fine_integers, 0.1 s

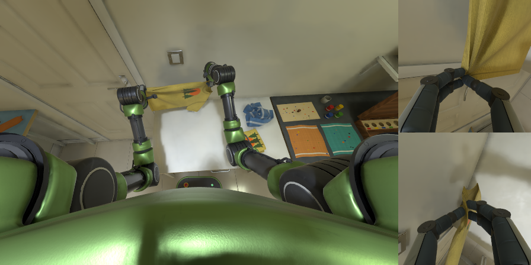R 695 -55 1129, 41 7 -91, -78 -48 -40, 0, tips 0 -7 141, 12 10 145, -12 10 145. L 617 316 1127, 88 18 -44, -43 -9 -90, 0, tips 0 4 141, 12 -7 145, -12 -8 145. Base. Head 0 66. Camera 94 1 1724, 40 0 -91, 0 -100 0
69454,-5498,112891,-24437,14127,-4751,0,0,-681,14126,1152,1012,14505,-1152,999,14506,61723,31634,112710,-16534,13437,-8432,0,0,383,14083,1152,-732,14457,-1151,-776,14498,0,0,0,-14,11517

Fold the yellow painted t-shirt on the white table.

67958,-5853,111140,-24396,14171,-4802,0,0,1025,13207,1151,-622,13752,-1152,-647,13716,60213,31344,110982,-16730,13650,-8203,0,0,-1162,13238,1151,812,13666,-1151,861,13685,6,19,2,-11,11517
